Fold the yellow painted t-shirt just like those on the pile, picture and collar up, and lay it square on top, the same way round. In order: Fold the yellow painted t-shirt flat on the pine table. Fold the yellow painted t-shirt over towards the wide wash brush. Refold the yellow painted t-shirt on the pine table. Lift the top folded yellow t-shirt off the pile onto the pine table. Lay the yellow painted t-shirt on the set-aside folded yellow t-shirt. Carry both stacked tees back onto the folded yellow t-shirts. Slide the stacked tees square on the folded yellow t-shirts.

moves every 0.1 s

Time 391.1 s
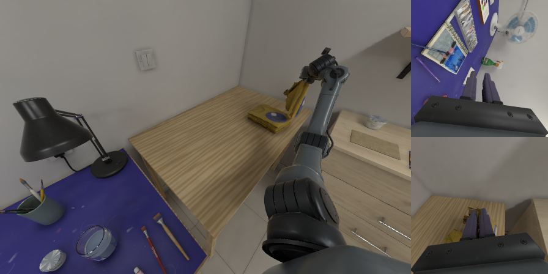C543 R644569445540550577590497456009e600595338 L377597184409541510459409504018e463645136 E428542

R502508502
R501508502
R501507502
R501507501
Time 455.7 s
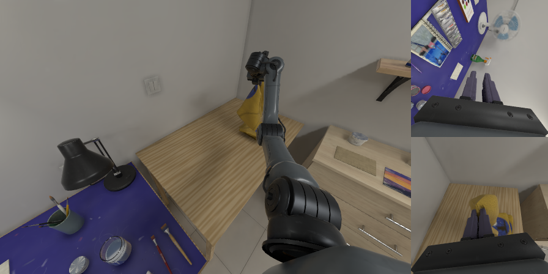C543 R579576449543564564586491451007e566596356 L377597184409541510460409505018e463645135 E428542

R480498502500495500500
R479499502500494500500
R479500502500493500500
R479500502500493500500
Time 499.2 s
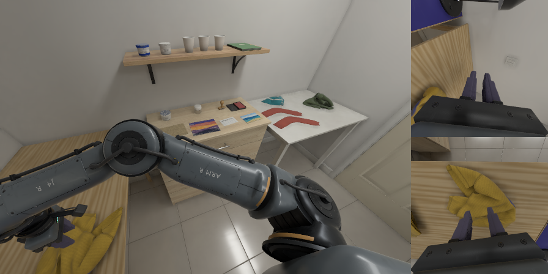C543 R387635279490599500551505414036e467549295 L377597184409541510460409505018e463645135 E428542

B543527440
B536523449
R503501500500500500500 B528518461
B517511475
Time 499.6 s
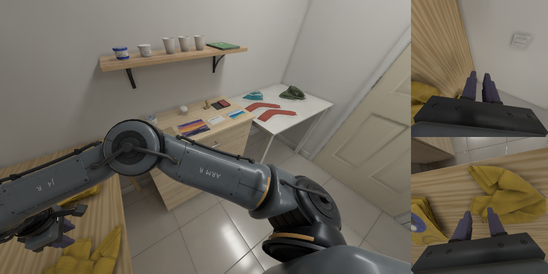C543 R387635279489599500551505414036e467549295 L377597184409541510460409505018e463645135 E428542

B507504490
hold
hold
R500500500
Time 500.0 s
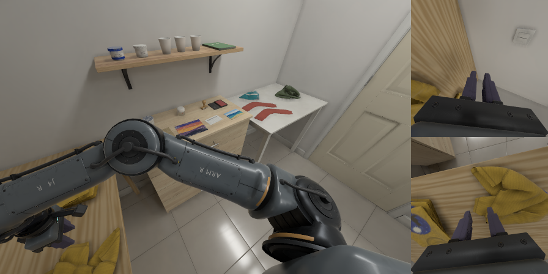C543 R388635279490599500551505414036e467549295 L377598184409541510459409505018e462645136 E428542

hold
hold
hold
hold
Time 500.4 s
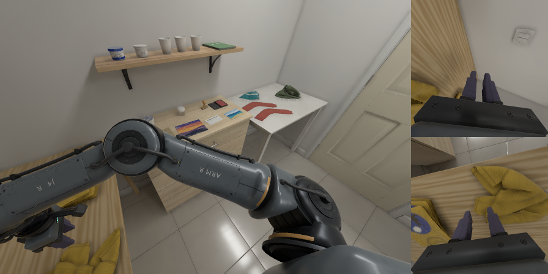C543 R387635279490599500551505414036e467549295 L377597184409541510460409504018e463645136 E428542

hold
E501500
E515502
E540505
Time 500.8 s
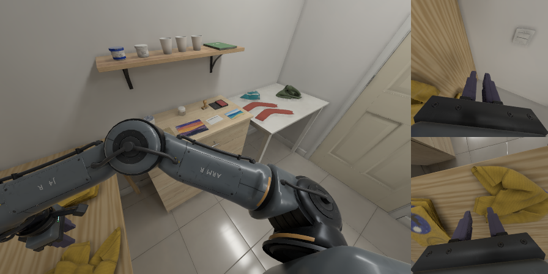C543 R388635281489599500550505413036e468549296 L377597186409541512460409505018e461645136 E429542

E572510
E603514
E628517
E644519
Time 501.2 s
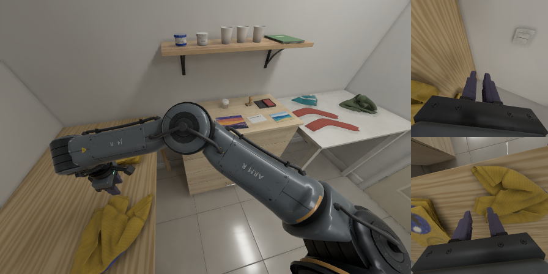C546 R417634319490599504513505401036e496547302 L370596236421541545465409520018e429644157 E452545

E650520
E644520
E628517
E603514
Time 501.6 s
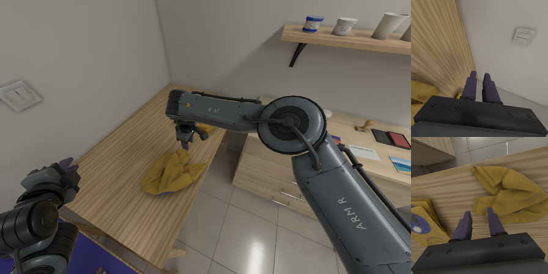C551 R487632350495599509451505413036e541546289 L399594311463541584484409537018e400642213 E488550

E570509
hold
hold
hold
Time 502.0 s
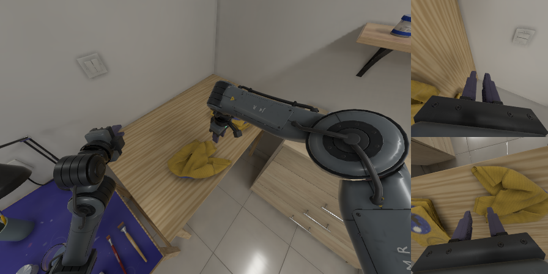C553 R515632349497599510432505427036e553545277 L421594332484541590493409540018e399641236 E502552

hold
hold
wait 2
L504503503498502501518
L508506506497503502500
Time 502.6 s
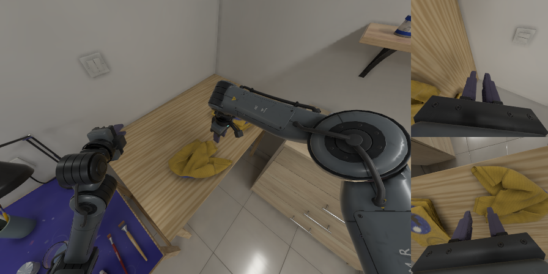C553 R516632349497599510432505427036e554545277 L422594333485541590494409541018e401642238 E502552

L511507507497504502500
L511507508496504502500
L512508508495504502500
L512509508495505503500
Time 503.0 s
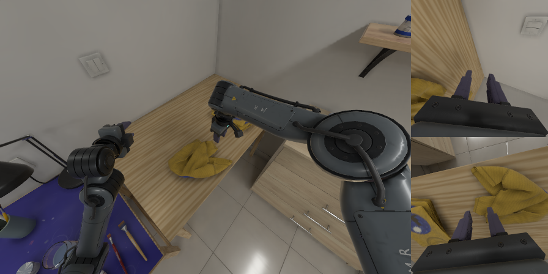C553 R516632349497599510432505427036e554545277 L427598336489547588500412547036e407643240 E502552

L513510509495505503500
L514510509495505503500
L513510510495506503500
L514510510495506503500
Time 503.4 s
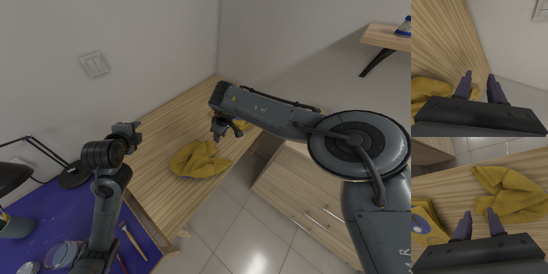C553 R516632349497599510432505427036e554545277 L433602340494553585508416553036e415644243 E502552

L515510510495506503500
L515511510494506503500
L515511510494506503500
L516511511494506503500
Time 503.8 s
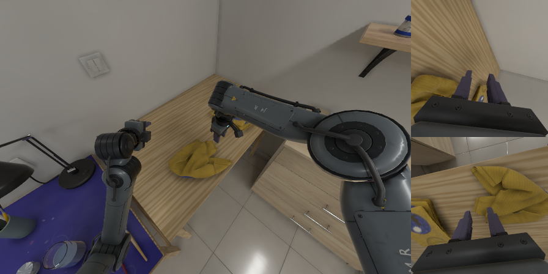C553 R516632349497599510432505427036e554545277 L440607345499560580518421559036e422643247 E502552

L516512511494506503500
L516512511494507503500
L516511511494507504500
L517512511494506504500
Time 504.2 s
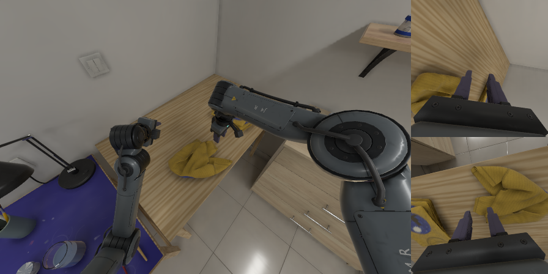C553 R516632349497599510432505427036e554545277 L447612350503567574528429564036e429642251 E502552

L516512511494506503500
L516512511493507503500
L517511511493507504500
L517512511494507504500
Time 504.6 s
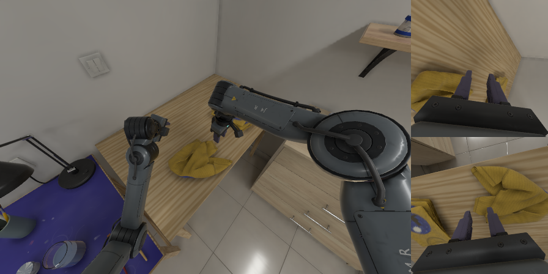C553 R516632349497599510432505427036e554545277 L455618355506575566539437568036e435639255 E502552

L516512511494507503500
L516512511494507503500
L516511511494506503500
L515511510494506504500
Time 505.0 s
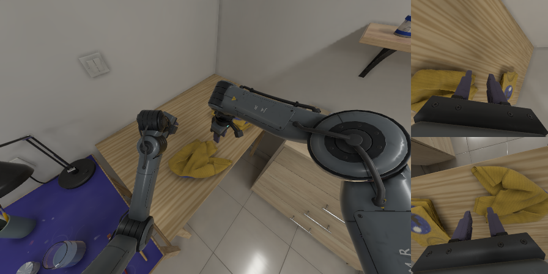C553 R516632349497599510432505427036e554545277 L462623359508581558549446568036e441635259 E502552

L515511510494507504500
L515511510494506503500
L515511510494506503500
L515510510494506503500
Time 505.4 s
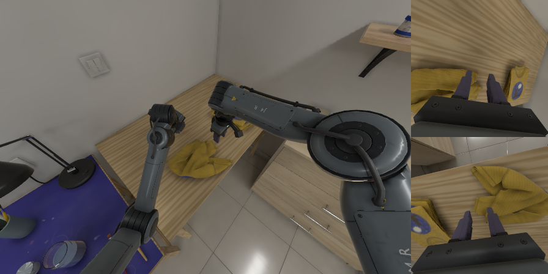C553 R516632349497599510432505427036e554545277 L468627363509586550557454568036e446630264 E502552

L514510509495506503500
L513510509495506503500
L513510509495505503500
L513509509495505503500
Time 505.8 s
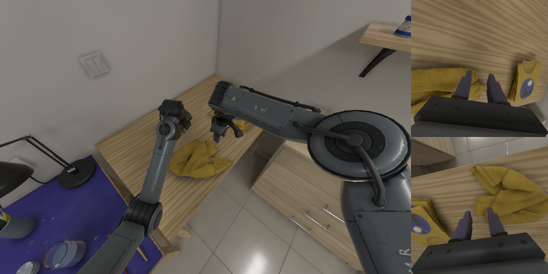C553 R516632349497599510432505427036e554545277 L475633368508591541567464566036e449624268 E502552

L512508508495505503500
L511508508496505502500
L510508507496505502500
L510507506496504502500
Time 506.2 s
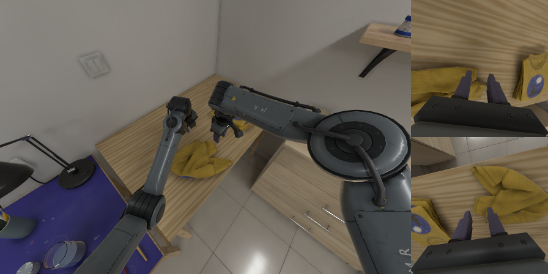C553 R516632349497599510432505427036e554545277 L481637371507594533573472562036e453618272 E502552

L510506507496504502500
L508506506497504502500
L505503503
hold
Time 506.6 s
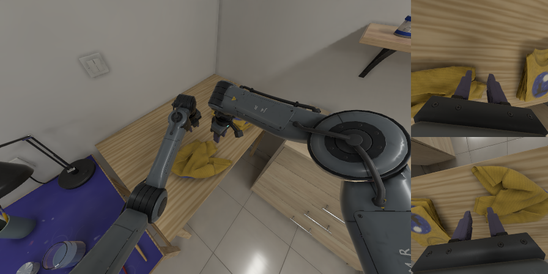C553 R516632349497599510432505427036e554545277 L484639374506596529577477560036e455612275 E502552

L500500500
hold
hold
R500499500 L500499500
Re500502499 Le502502502
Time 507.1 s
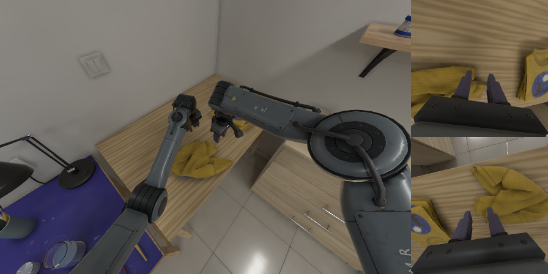C553 R516631349497599510432505427036e554545277 L484639374507595529577477560036e455612275 E502552

Re499505498 L500499500e502505503
Re498507497 Le501508504
Re498507497 Le500509504
Re498508496 Le500510504
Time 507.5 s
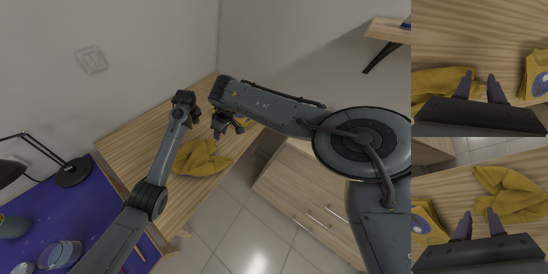C553 R516626349497599510432505427036e553542276 L484633374507595529577477560036e455610276 E502552

Re497509496 Le501510505
Re496511496 Le501510505
Re496510496 Le501510504
Re496509496 L500500500e500508504
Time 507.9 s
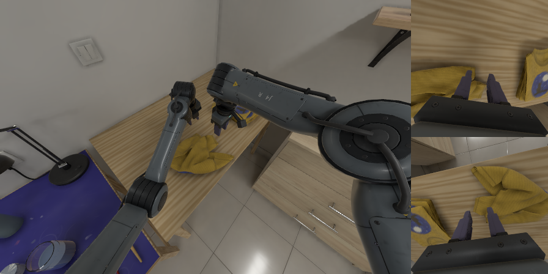C553 R516618349497599510432505427036e552539274 L484625374507595529577477560036e456607278 E502552

Re496508497 Le500507503
R500501500e497507498 Le500506503
Re498505498 Le500504502
L500501500
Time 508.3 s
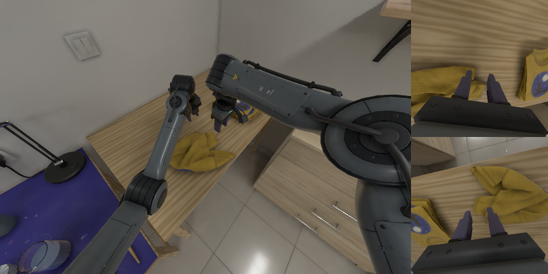C553 R516612349497599510432505427036e551535273 L484619374507595529577476560036e456603279 E502552

hold
hold
hold
hold
R500501501
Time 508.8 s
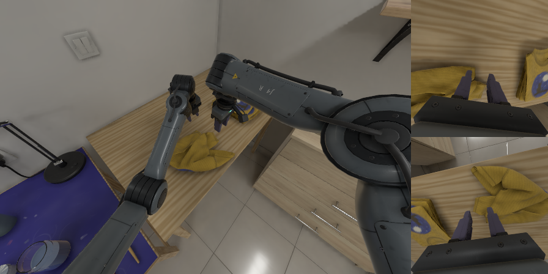C553 R516612349497599510432505427036e551535273 L484619374507595529577477560036e456604279 E502552

R499505504501502501500
R496509508501504502500
R495512511501505502500
R495514512502506502500
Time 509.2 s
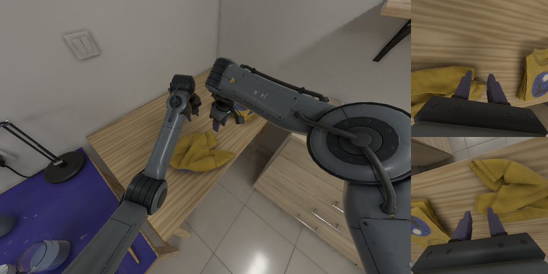C553 R514616353495599512427505432036e549539275 L484619374506595529577477560036e456604279 E502552

R495514513502507503500
R494515513502507503500 L500500500
R494516513502507503500
R494516513502507503500
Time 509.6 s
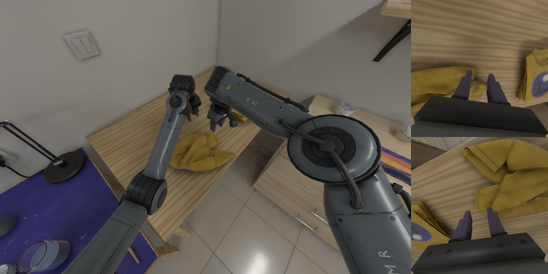C553 R512623359492599515420503440036e546546277 L484619374506595529577477560036e456604279 E502552

R495516513503508503500
R495516512503507503500
R496516510502505503500
R496515508501503502500
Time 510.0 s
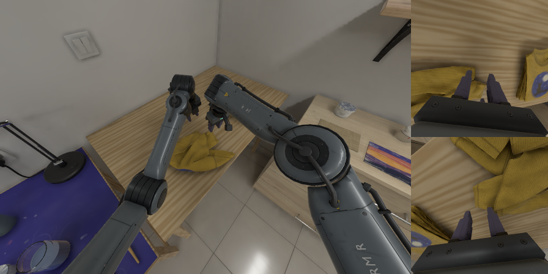C553 R510630364490598519415501448036e544554279 L484619374507595529577477560036e456604279 E502552

R497515507501502501500
R497514506501502501500
R498513505
R499513504500502501500
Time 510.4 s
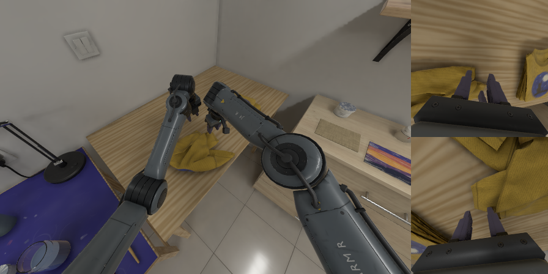C553 R509635366489597520413501450036e540560279 L484619374507595529577477560036e456604279 E502552

R499512503
R499511503501501500500
R499509503501501500500
R500508502500502501500
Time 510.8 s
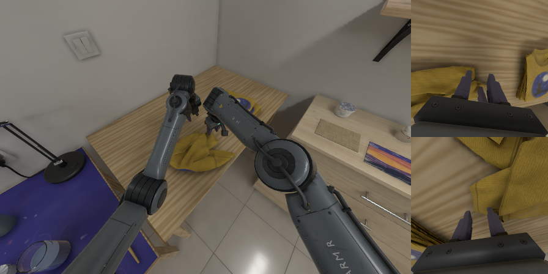C553 R509641367489597521412500452036e538564279 L484619374507595529577477560036e456604279 E502552

hold
hold
hold
R500500500
R500501500
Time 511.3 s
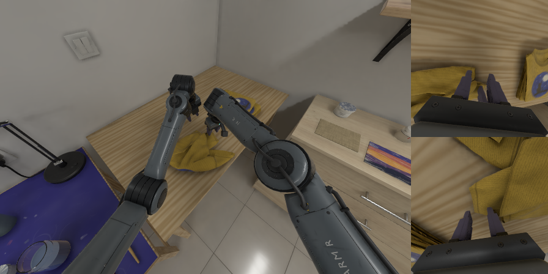C553 R509641368488597521412500453036e538565279 L484619374507595529577477560036e456604279 E502552

R500503500
R500506500
R499508500
R499509500
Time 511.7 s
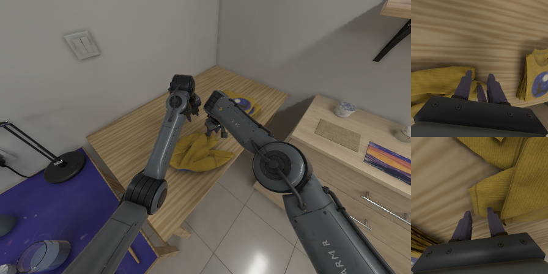C553 R509644368488597521412500453036e538567279 L484619374507595529577477560036e456604279 E502552

R499509500
R500507501
R500504501
hold
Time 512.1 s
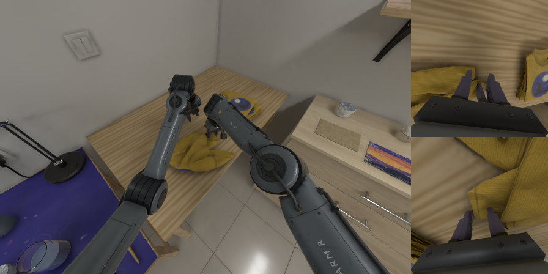C553 R509647368488597521412500453036e537569279 L484619374507595529577477560036e456604279 E502552

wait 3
R500501500
R500503500
R500504500
R499503501
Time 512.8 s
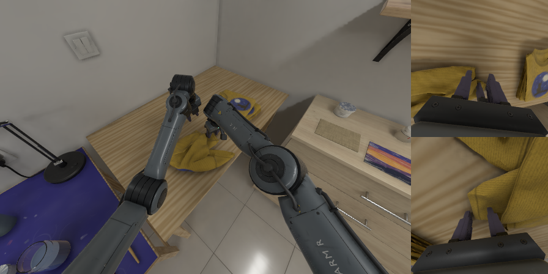C553 R509648368488597521412500453036e537570279 L484619374507595529577477560036e456604279 E502552

R499503501
hold
R500503500
R500504500501500500495
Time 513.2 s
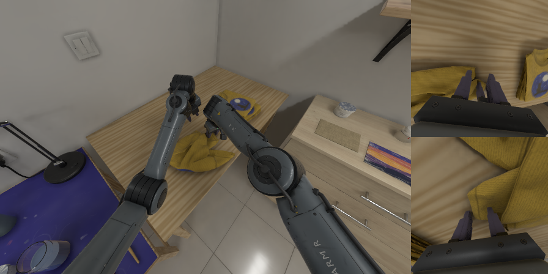C553 R509648368488597521412499453036e536571279 L484619374507595529577477560036e456604279 E502552

R499503499
R498503499500500499494
R497504498
R497504498500500500494
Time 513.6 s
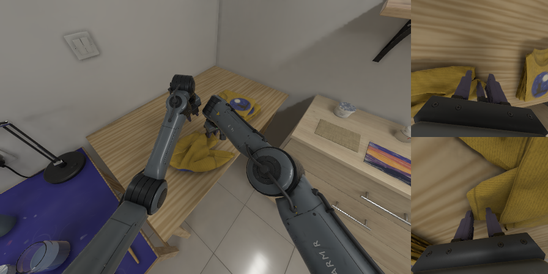C553 R508648368489597521412500453030e536570279 L484619374507595529577476560036e456604279 E502552

R497504497
R498504498500500500494
R497504498
R498504498500500499494
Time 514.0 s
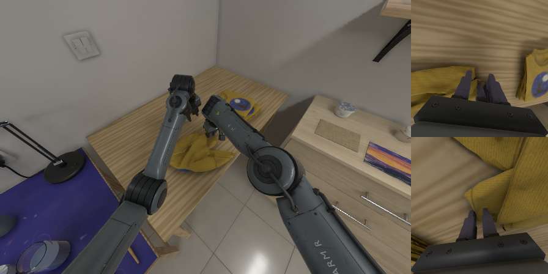C553 R507648368488597521412500453018e536570279 L484619374507595529577476560036e456604279 E502552

R497504497
R497504497500500500496
R497504497
R498504498500500500497
